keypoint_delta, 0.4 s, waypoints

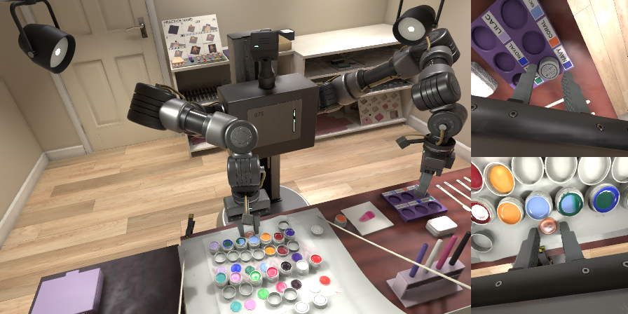R -14 609 527, 0 100 0, -97 0 -23, 30. L 502 579 639, 0 100 0, 52 0 85, 37. Base. Camera 623, -5 57 82, 100 8 0

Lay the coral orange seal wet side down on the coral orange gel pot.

R500502497 L484453482450493527464495520 B500500500
